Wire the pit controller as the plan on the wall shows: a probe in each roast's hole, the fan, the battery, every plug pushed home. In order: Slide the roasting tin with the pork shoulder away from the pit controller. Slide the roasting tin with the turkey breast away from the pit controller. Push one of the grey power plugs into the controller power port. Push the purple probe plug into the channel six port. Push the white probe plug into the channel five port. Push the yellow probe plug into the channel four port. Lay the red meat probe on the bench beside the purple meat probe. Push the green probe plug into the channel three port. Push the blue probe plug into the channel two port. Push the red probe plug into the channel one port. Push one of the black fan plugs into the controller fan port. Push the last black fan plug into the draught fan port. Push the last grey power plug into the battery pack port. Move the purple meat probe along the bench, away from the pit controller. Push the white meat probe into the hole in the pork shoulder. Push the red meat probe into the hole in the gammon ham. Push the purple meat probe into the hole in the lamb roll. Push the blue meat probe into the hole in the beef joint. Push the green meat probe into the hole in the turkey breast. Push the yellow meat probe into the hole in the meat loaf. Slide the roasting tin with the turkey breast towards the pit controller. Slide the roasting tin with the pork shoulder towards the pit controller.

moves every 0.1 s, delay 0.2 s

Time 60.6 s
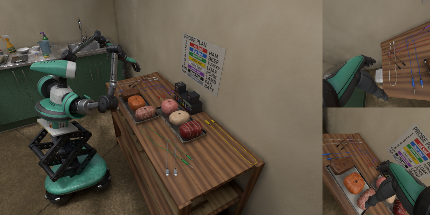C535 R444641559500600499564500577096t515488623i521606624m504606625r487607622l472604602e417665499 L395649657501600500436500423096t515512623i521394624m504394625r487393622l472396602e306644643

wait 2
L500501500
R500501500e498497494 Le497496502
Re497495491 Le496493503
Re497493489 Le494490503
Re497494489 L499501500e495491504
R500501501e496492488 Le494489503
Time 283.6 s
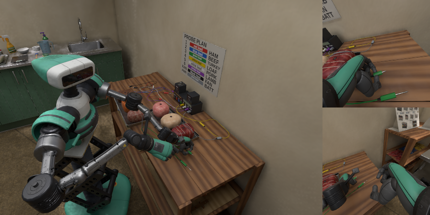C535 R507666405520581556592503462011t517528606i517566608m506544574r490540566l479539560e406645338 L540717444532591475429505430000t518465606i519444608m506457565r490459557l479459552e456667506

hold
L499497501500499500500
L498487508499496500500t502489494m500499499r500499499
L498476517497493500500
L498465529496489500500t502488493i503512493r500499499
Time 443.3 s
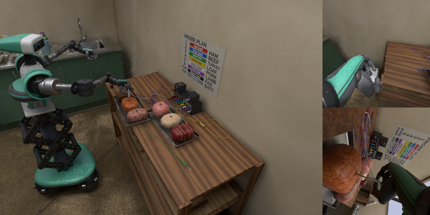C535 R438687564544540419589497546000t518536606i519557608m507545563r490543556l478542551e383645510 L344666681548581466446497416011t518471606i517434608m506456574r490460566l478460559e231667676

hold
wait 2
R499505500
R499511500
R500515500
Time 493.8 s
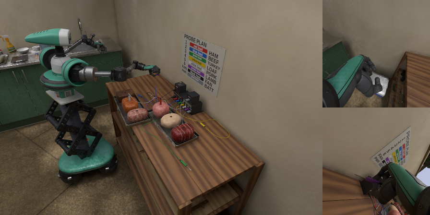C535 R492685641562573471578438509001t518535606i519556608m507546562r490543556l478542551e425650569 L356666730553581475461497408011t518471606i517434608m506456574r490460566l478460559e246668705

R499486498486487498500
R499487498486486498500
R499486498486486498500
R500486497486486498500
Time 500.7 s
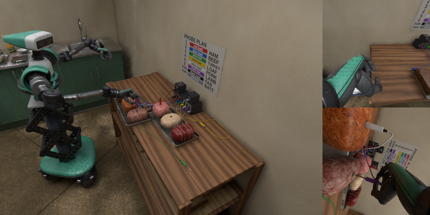C535 R457687534578540452554495584001t518534606i519556608m507546562r490543556l478542551e347646480 L376666680536581453424497435011t518471606i517434608m506456574r490460566l478460559e267667707

R500505499
hold
hold
hold
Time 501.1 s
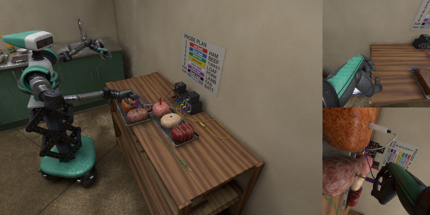C535 R457689533578540452554495584001t518534606i519556608m507546562r490543556l478542551e347646480 L376666680536581453424497435011t518471606i517434608m506456574r490460566l478460559e267667707

R500505500501500501500
R500511499502500501500
R499514499
R499514499
R500517500t502514493i503486491e502500502
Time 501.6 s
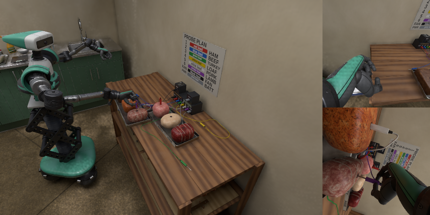C535 R457691533578541453554494584001t518535606i519556608m507546562r490543556l478542551e347647480 L376666680536581453424497435011t518471606i517434608m506456574r490460566l478460559e267667707

R500517500t503517491i504484489
R500520499t504519489i504482487
R500519499t504521487i505480485
R500514499t504523485i505478483
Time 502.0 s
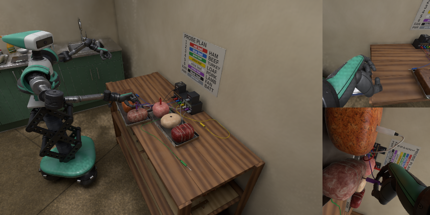C535 R457696533578541453554494584001t517535606i519556608m507546562r490543556l478542551e348648481 L376666680536581453424497435011t518471606i517434608m506456574r490460566l478460559e267667707

R499508499t505524484i506477482
R500505499
R500501499
R500500499
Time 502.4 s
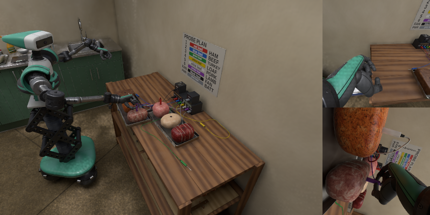C535 R457698533578541453554493584001t517535606i519556608m507546562r490543556l478542551e348648481 L376666680536581453424497435011t518471606i517434608m506456574r490460566l478460559e267667707

hold
hold
R500500500t503519488i504482487
R499500500t501507497i501493497 L501501499500501500500
R494499503t500499500i500500501 L503508496501504500500
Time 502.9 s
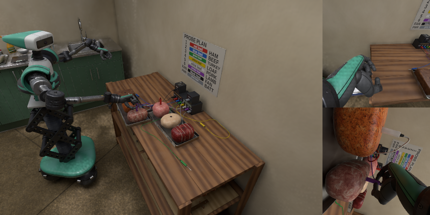C535 R457697533578541453554494584001t518535606i519556608m507546562r490543556l478542551e348648481 L376666680536581453424497435011t518471606i517434608m506456574r490460566l478460559e267667707

R488498508t500499500i500501500 L506517493502509501500
R478493514t500498500i500501499 L508525490503514501500
R473485517501500500500t500497500i500503499m500500501 L510530487504517501500
R479477514507503504500t500493501i499509499m500499505r500499502l500499501 L511533486504518501500
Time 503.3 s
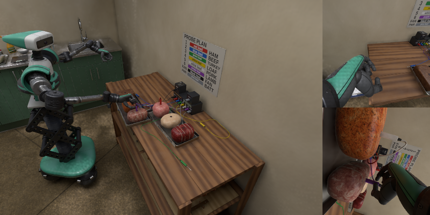C535 R453697536578541453554494584003t517534606i518557608m507546562r490543556l478542551e347648480 L378672677530582452417497444011t518471606i517434608m506456574r490460566l478460559e268669706

R490473507512506508500t500496500m500498507r500498506l501498505 L512534485504519502500
R499471502516507510500i499505500m500498507r500498504l500498504 L513534485504519502500
R501471500517507510500m500499506r500499506l501498506 L512533485504518501500
R501470500516507510500m500500505r500499505 L509527488504515501500
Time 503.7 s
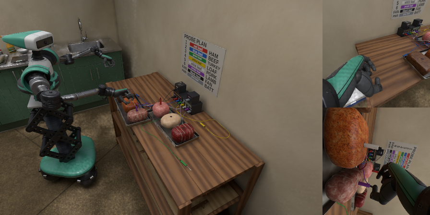C535 R447687540571554455559487580011t517528607i517565607m507544569r490541560l478540555e345645478 L382686671515586451405498468011t518471606i517434608m506456574r490460566l478460559e274675703

R500470501516507510500l501500504 L506520491503511500500
R498471504516507510500l500500502 L504510495502506500500
R495473507516508510500r500500501e503490502
R492476511516508510500r500500501e504490504 L500500500500500500500
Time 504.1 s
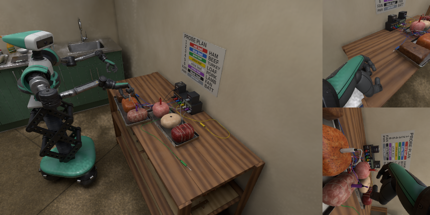C535 R446676541558573464569479569011t517528607i517566608m507543574r490540565l479539559e345643478 L385695667506588452401498484011t518471606i517434608m506456574r490460566l478460559e278678701

R490480513517507510500e504491503
R488485516517507510500
R486489518516507510500
R485493519516507510500
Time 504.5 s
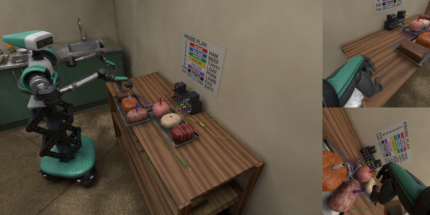C535 R442668546544587477579475556011t517528607i517566608m507543574r490540566l478539559e346639479 L385696667506588452401498484011t518471606i517434608m506456574r490460566l478460559e278678701

R485496519516507510500
R485498519516507510500
R485499519516507510500
R485499518516507511500
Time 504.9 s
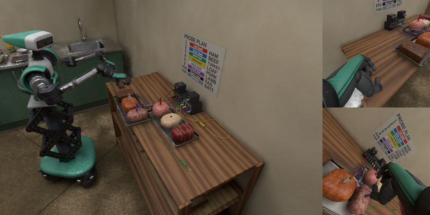C535 R435667555530595494587475542011t517528607i517566608m507543574r490540566l478539559e347638480 L385696667506588452401498484011t518471606i517434608m506456574r490460566l478460559e278678701

R485499519516507511500
R485499519516507510500
R485500519517507510500
R485500518517507510500
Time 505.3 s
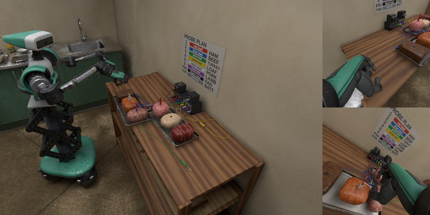C535 R428667564516598514594481528011t517528607i517566608m507543574r490540566l478539559e348638481 L385696667506588452401498484011t518471606i517434608m506456574r490460566l478460559e278678701

R484501518516507510500
R484500519516507510500
R484501519516507510500
R484501519516507510500e499500498
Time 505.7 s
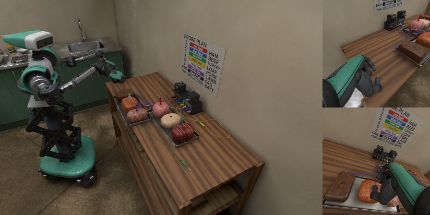C535 R422667572505593535598489515011t517528607i517566608m507543574r490540566l478539559e347639481 L385696667506588452401498484011t518471606i517434608m506456574r490460566l478460559e278678701

R485501518516507510500e498499498
R487500515513506508500
R490501511510504506500
R494501506506502504500
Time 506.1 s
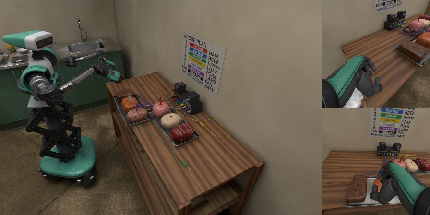C535 R415667580498584554600500504011t517528607i517566608m507543574r490540566l478539559e347639480 L385695667506588452401498484011t518471606i517434608m506456574r490460566l478460559e278678701

hold
R500499500500500500500
hold
hold
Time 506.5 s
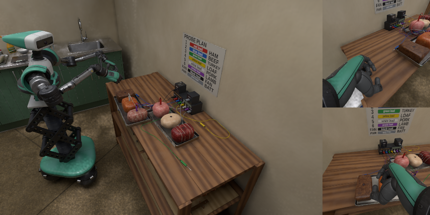C535 R414667582496581559600503502011t517528607i517566608m507543574r490540566l478539559e347640480 L385696667506588452401498484011t518471606i517434608m506456574r490460566l478460559e278678701

B500500499
B503498497
B510496492
B517492487
B524489481
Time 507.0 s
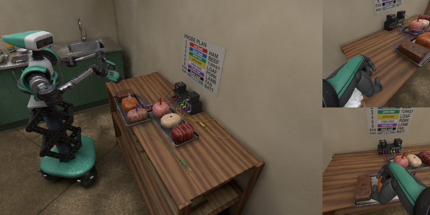C535 R415666580497581558600503501011t517528607i517566608m507543574r490540566l478539559e347640479 L386695666506588452401498485011t518471606i517434608m506456574r490460566l478460559e281678700

B530486477
B535485473
B537483471
B539482469
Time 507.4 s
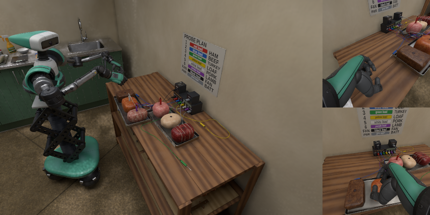C535 R428667570500581558600503495011t517528607i517566608m507543574r490540566l478539559e353640473 L405696658502588452400498491011t518471606i517434608m506456574r490460566l478460559e301678698

B540481469
B539481469
B537482471
B533485474
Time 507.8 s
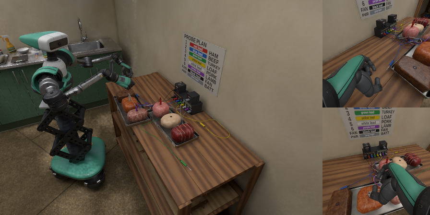C535 R444667555505581558599503486011t517528607i517566608m507543574r490540566l478539559e361640465 L428696644498588452400498500011t518471606i517434608m506456574r490460566l478460559e328678694

B528488478
B522490483
B516493488
B508496494
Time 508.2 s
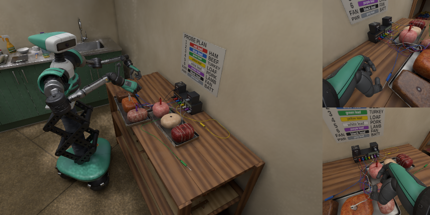C535 R455667542509581558598503480011t517528607i517566608m507543574r490540566l478539559e366640458 L445696633495588452400497506011t518471606i517434608m506456574r490460566l478460559e348678689

hold
hold
hold
hold
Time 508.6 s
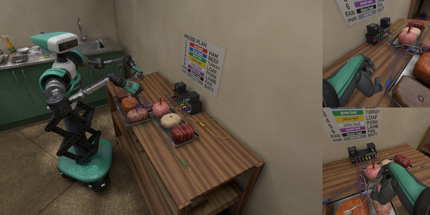C535 R456667540510581558598503479011t517528607i517566608m507543574r490540566l478539559e367640457 L448695630494588453400498507011t518471606i517434608m506456574r490460566l478460559e351678687

hold
hold
hold
hold
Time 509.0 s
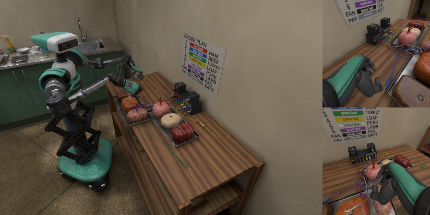C535 R456667540510581558598503479011t517528607i517566608m507543574r490540566l478539559e367640457 L448696630494588452400498507011t518471606i517434608m506456574r490460566l478460559e351678688

Lt501500501i500499500
Lt518491503i499488506m500500509r500500502
Lt538474498i499463509m498483538r499497524l501502508
Lt545456486i505439498m497435550r495464552l495488535
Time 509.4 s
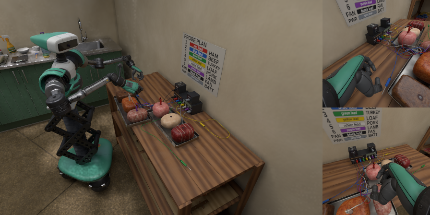C535 R456667540510581558598503479011t517528607i517566608m507543574r490540566l478539559e367640457 L447696631495588452400498507011t522470608i517431610m506457576r490460566l478460559e351678688

Lt530445473i507442487m498402524r493411539l484449543
Lt501447467i508465484m500409488r494405509l481424521
Lt489466477i506487491r497433480l483433493
Lt492485489i504494494m501489492r500484491l493471488
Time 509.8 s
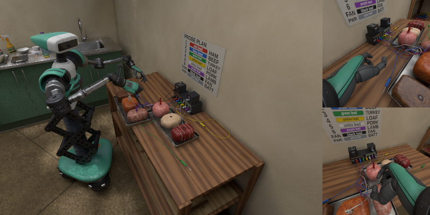C535 R456667540510581558598503479011t517528607i517566608m507543574r490540566l478539559e367640457 L448696630495588452400498507033t569412585i523364605m503364617r483382616l464415605e351678688

Lt496500502i497511510m500513510r500500501l499492494
Lt497517511i491542525m499558521r501531516l502510507
Lt487531514i491575526m501594494r504577504l509545512
Lt476542507i496575512m502585459r506588471l517573488
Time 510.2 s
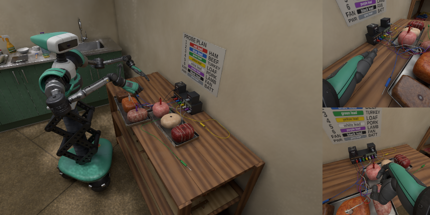C535 R456667540510581558598503479011t517528607i517566608m507543574r490540566l478539559e367640457 L448696630495588452400498507014t557402580i521374614m504371620r483370611l459386594e351678688

Lt470542495i500548500r506561448l516562462
Lt478529494i501518497r503521458l515529460
Lt489514495i500504499l504503478
Lt495504498i500504499m501501494r500500495l500500493
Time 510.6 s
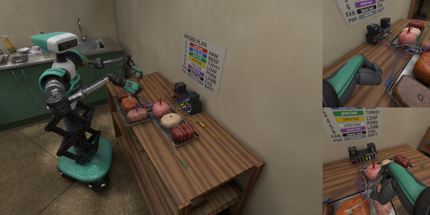C535 R456667540510581558598503479011t517528607i517566608m507543574r490540566l478539559e367640457 L447696630495588452400498507000t529451583i517447626m506456580r490459572l478461568e351678688

L500498499500501500500t498502499i500504499r500500498l500500496
L501491497501505500500t498502499
L503484492502509500500m500500499
L507480484503513500500t498500499
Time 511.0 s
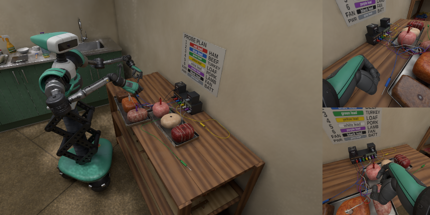C535 R456667540510581558598503479011t517528607i517566608m507543574r490540566l478539559e367640457 L448694630493588453401498510000t523455581i517451625m506457574r490460566l478461560e352678687

L510485477504516501500
L512496473505518501500
L511510475505518500500
L507522482504517500500
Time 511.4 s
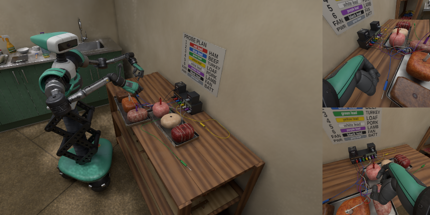C535 R456667540510581558598503479011t517528607i517566608m507543574r490540566l478539559e367640457 L451689622483590460405496530000t521456580i517452625m506457574r490460566l478462560e364675680

L503530491504516500500
L499535495504516500500
L496536496503513500500
L493536496502507500500
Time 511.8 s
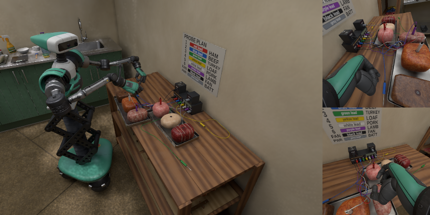C535 R456667540510581558598503479011t517528607i517566608m507543574r490540566l478539559e367640457 L452700617474592471415493552000t521456580i517452625m506457574r490460566l478462560e369676673

L492533495
L492528496500500500500
L493520497
L496511499
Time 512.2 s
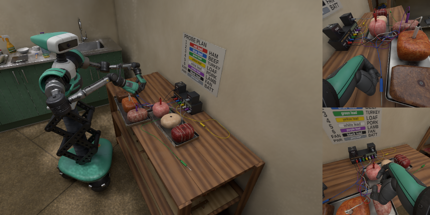C535 R456667540510581558598503479011t517528607i517566608m507543574r490540566l478539559e367640457 L449714616472593474418491557000t521456580i517452625m506457574r490460566l478462560e367682672

hold
hold
hold
L496503500
L493508499
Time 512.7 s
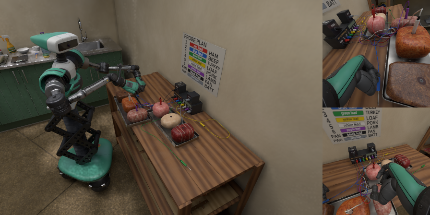C535 R456667540510581558598503479011t517528607i517566608m507543574r490540566l478539559e367640457 L448717615472592474418492557000t521456580i517452625m506457574r490460566l478462560e365683672

L493512500
L496513500
L498514500
L501513500
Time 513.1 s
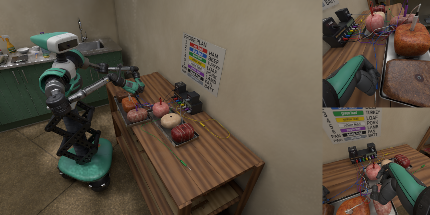C535 R456667540510581558598503479011t517528607i517566608m507543574r490540566l478539559e367640457 L446721615472593474418492557000t521456580i517452625m506457574r490460566l478462560e363685673

L506508503500500499500
L511503506501501498500
L513500508503502494500
L512500508506503489500
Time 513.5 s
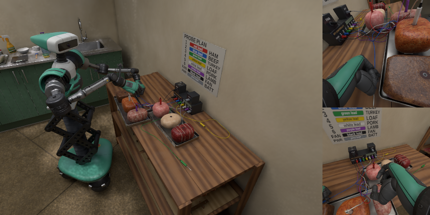C535 R456667540510581558598503479011t517528607i517566608m507543574r490540566l478539559e367640457 L448725616473593474418492557000t521456580i517453624m506457574r490460566l478462560e364685672

L512500508507503486500
L512500508507504487500i500498501e498497505
L513500508505503490500e501496503
L514500509503502494500
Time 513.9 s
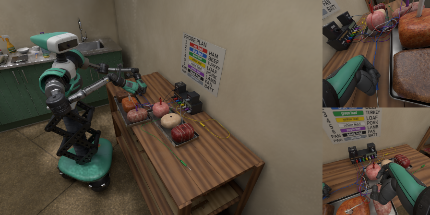C535 R456667540510581558598503479011t517528607i517566608m507543574r490540566l478539559e367640457 L454725620488598483421500561000t521456580i517454624m506457574r490460566l478462560e364685673

L515500509
L516500510i499497501
L516500510
L514498510
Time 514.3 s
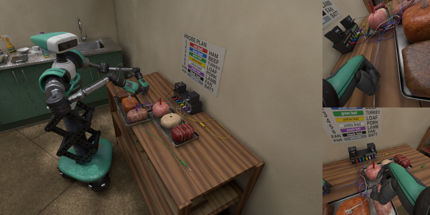C535 R456667540510581558598503479011t517528607i517566608m507543574r490540566l478539559e367640457 L460725624492599486422503562000t521456580i518453624m506457574r490460566l478462560e367683671

L508490506
L500480502i499500500
L493468505i500501500
L488461511
